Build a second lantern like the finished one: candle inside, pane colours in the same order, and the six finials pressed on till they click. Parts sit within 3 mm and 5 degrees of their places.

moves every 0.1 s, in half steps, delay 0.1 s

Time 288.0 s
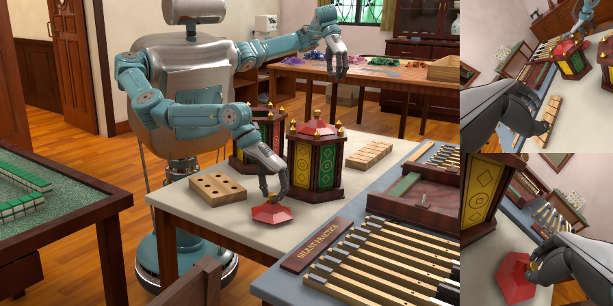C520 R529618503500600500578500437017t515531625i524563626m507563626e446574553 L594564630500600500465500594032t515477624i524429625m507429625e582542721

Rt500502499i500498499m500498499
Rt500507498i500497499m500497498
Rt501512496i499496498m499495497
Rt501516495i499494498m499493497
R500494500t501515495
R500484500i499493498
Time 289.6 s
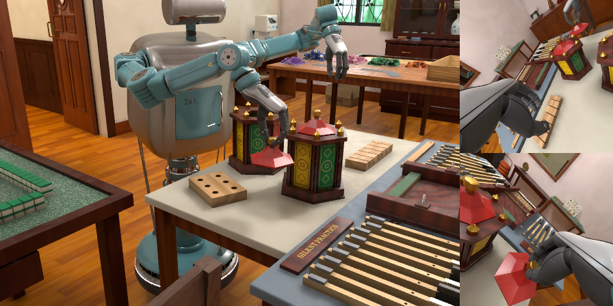C520 R528578513501600499581499441014t515533624i524562625m506562625e445556550 L594564630500600500465500594032t515477624i524429625m507429625e582542721

R498434585502488499500
R496442594500486500500
R495452599500486500500
R496458604501484502500
R497464606502484501500e505482503
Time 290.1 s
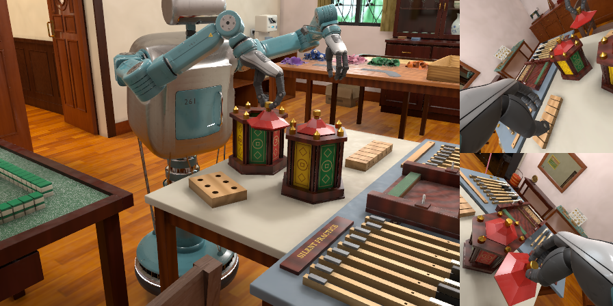C520 R527563537501600499587499451014t515533624i524562625m506562625e444552550 L594564630500600500465500594032t515477624i524429625m507429625e582542721

R497470608502484499500
R495478609502484499500
R496484611502484499500
R496492611501484502500
R496500611501484502500
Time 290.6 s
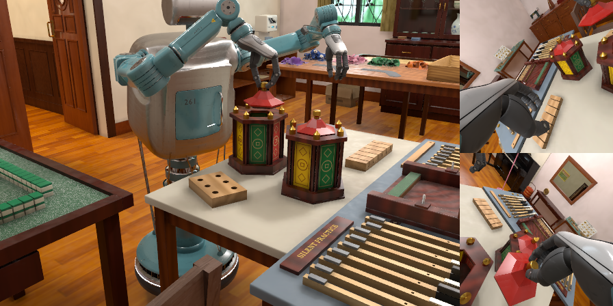C520 R526557565501600500593499464014t515533624i524562625m506562625e448549552 L594564630500600500465500594032t515477624i524429625m507429625e582542721

R497508608501484502500e522484513
R497516600502486499500e513478509
R495522584502488499500e506474507
R496530565502490499500e505486505
R499528544500494500500
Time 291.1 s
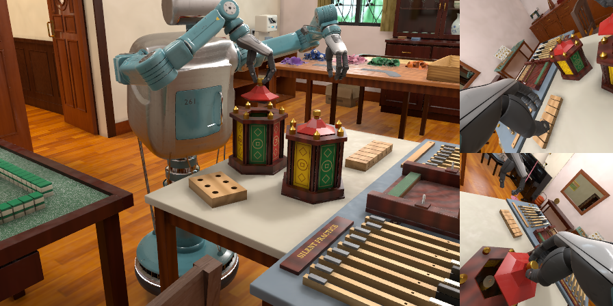C520 R525561591500600500597500476014t515533624i524562625m506562625e452545554 L594564630500600500465500594032t515477624i524429625m507429625e582542721

R498520525
R499510511502498499500
R501504502
R502502499
hold
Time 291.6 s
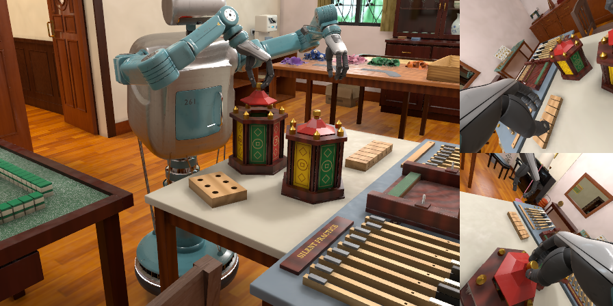C520 R525565595501600500598499478014t515533624i524562625m506562625e453546554 L594564630500600500465500594032t515477624i524429625m507429625e582542721

hold
hold
hold
hold
R498504501
R498508501499502498500
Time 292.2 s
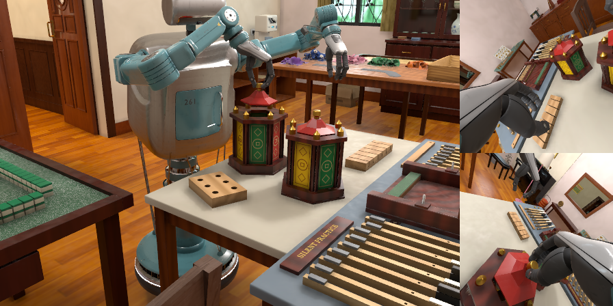C520 R525565596501600500598499478014t515533624i524562625m506562625e453547554 L594564630500600500465500594032t515477624i524429625m507429625e582542721

R496514501499504496500
R496518501499504496500
R496522501i498492497
R498524501499502498500
R500526500
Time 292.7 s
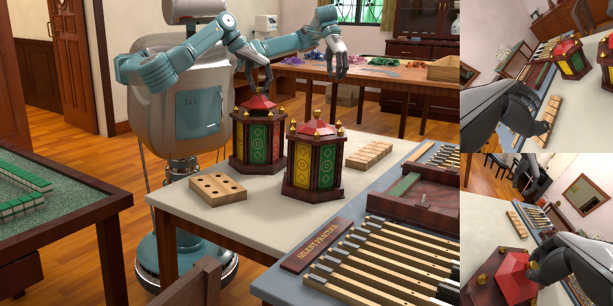C520 R525569596503600500597497476014t515533624i524561625m506562625e451550553 L594564630500600500465500594032t515477624i524429625m507429625e582542721

R500524500
R500522500
R500514500
R500508500
hold
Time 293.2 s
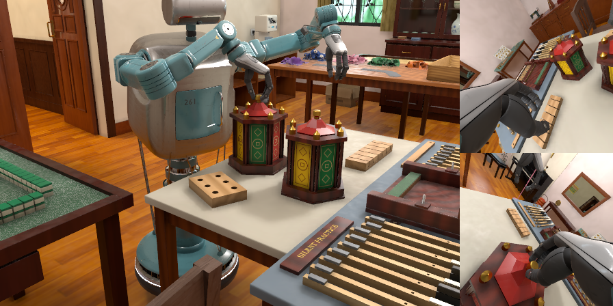C520 R525575596504600500597496475014t515533624i524562625m506562625e451553553 L594564630500600500465500594032t515477624i524429625m507429625e582542721

hold
R500500500t501510497i499494498m500495498
R500498500t500503499i500498499m500498499
Rt500499500i500501500m500501500
Rt500499500i500501500m500501500
Rt500498500i500502500m500502500
Rt500498500i500502500m500502500
Rt500494500i500506500m500506500
Rt500492500i500508500m500508500
Ri500506500m500506500
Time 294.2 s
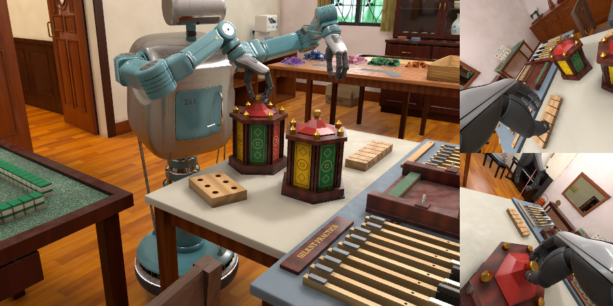C520 R525575596503600500597497475024t515528625i524567625m506567626e451553553 L594564630500600500465500594032t515477624i524429625m507429625e582542721

R500494500t500497500i500502500m500502500
R498486499t500494500i500505500m500505500
R495470495500502500500t500489500i500510500m500510500
R489450488t500487500i500513500m500513500
R477436477500506500500
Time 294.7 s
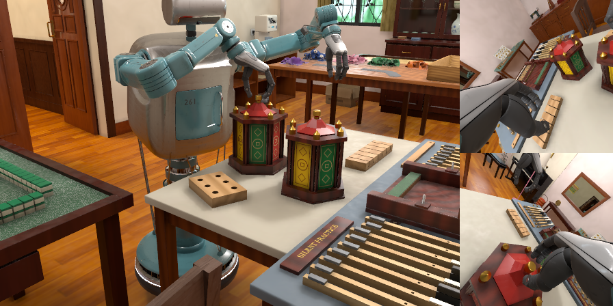C520 R524570595504600500597496474046t515517625i524577625m506577626e450549553 L594564630500600500465500594032t515477624i524429625m507429625e582542721

R463434462500508500500
R447446448501512502500
R433462435501514502500e430480477
R425482427501516502500
R419498420501518502500
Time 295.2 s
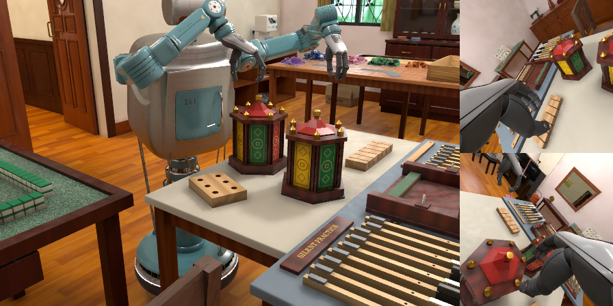C520 R511557583503600500594497465060t515510625i524584625m506584626e436544548 L594564630500600500465500594032t515477624i524429625m507429625e582542721

R419510418501518502500
R419514418501518502500
R419516420499518502500
R419518420501518502500
R419518420501518502500
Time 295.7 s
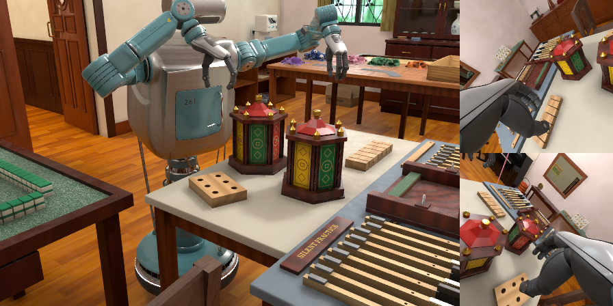C520 R490559562502600499587498451060t515510625i524584625m506584626e410551545 L594564630500600500465500594032t515477624i524429625m507429625e582542721

R419516420501518502500
R427514426501516502500
R436514436501514502500
R452510452499512502500
R469508469499508502500
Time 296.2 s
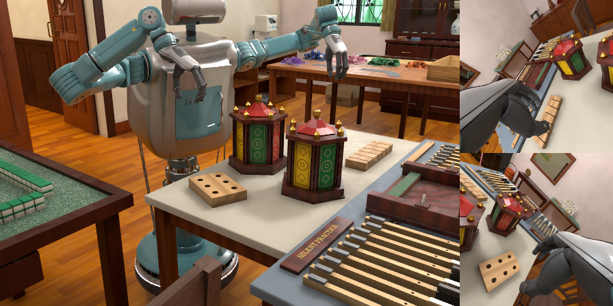C520 R471563543501600500579499439060t515510625i524584625m506584626e390555549 L594564630500600500465500594032t515477624i524429625m507429625e582542721

R483504484
hold
R499500498
hold
hold
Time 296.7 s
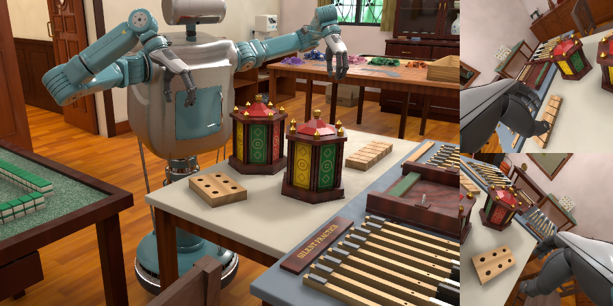C520 R468564540500600500578500437060t515510625i524584625m506584626e388556550 L594564630500600500465500594032t515477624i524429625m507429625e582542721

hold
hold
hold
hold
hold
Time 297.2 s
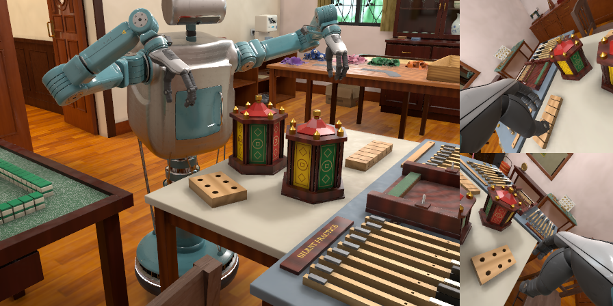C520 R468564540500600500578500437060t515510625i524584625m506584626e388556550 L594564630500600500465500594032t515477624i524429625m507429625e582542721

hold
hold
hold
hold
hold
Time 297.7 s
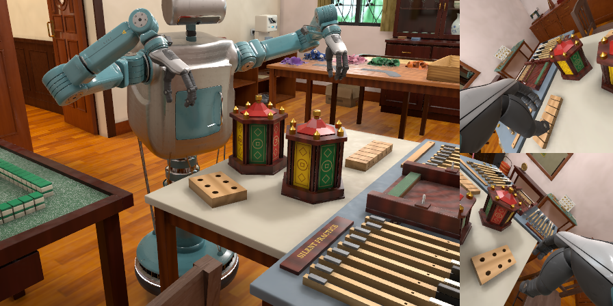C520 R468564540500600500578500437060t515510625i524584625m506584626e388556550 L594564630500600500465500594032t515477624i524429625m507429625e582542721

done
